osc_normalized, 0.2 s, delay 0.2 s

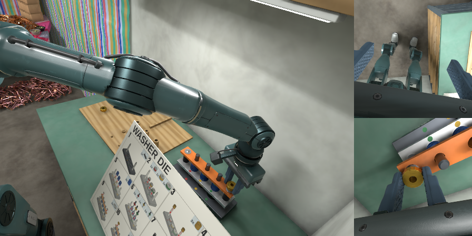R -157 -764 121, 0 -1 -100, 99 12 0, 29. L 457 -15 438, 0 0 -100, 0 -100 0, 110. Base. Camera -429 -430 637, 72 -33 -62, -33 -94 12

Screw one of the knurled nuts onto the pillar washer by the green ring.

[0.000, 0.000, 0.000, 0.005, 0.003, -0.647, 0.63, 0.000, 0.000, 0.000, 0.000, 0.000, 0.000, -1.00, 0.000, 0.000, 0.000]
